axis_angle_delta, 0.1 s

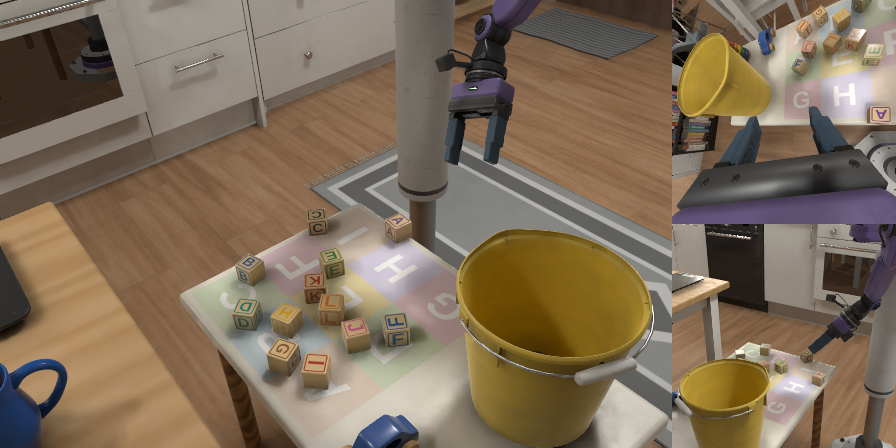R 316 88 237, 70 -15 -70, -52 -77 -36, 68. Camera 1220 34 797, -78 -16 -61, -14 99 -8

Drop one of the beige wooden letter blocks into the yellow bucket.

position: -1.7 -3.1 -3.9; rotation: -0.61 0.38 -0.70 5.0
